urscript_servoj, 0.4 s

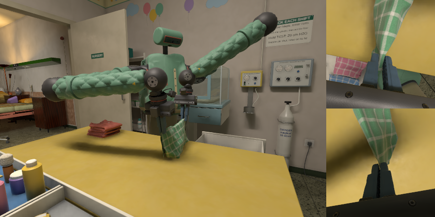R joints 78 48 -79 112 93 -91 -75, 691 -166 949, -14 13 -98, 67 74 0, 2. L joints 120 23 -124 132 86 -51 63, 541 -20 956, 13 -12 -98, -67 -75 0, 10. Torso joints 653. Base. Camera 1330 -298 1143, -97 20 -16, 21 98 -2
servoj([1.3569, 0.8364, -1.3856, 1.9552, 1.6283, -1.5896, -1.3017]) # right
rq_move(250) # right
servoj([2.0876, 0.4044, -2.1724, 2.3008, 1.5069, -0.8977, 1.0988]) # left
rq_move(233) # left
set_torso([0.653])
set_base([0.000, 0.000, 0.0000])

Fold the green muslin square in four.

servoj([1.3830, 0.8411, -1.3604, 1.9603, 1.6637, -1.6249, -1.2950]) # right
rq_move(255) # right
servoj([2.1150, 0.4085, -2.1362, 2.3096, 1.5640, -0.9204, 1.0826]) # left
rq_move(242) # left
set_base([0.000, 0.000, -0.0003])
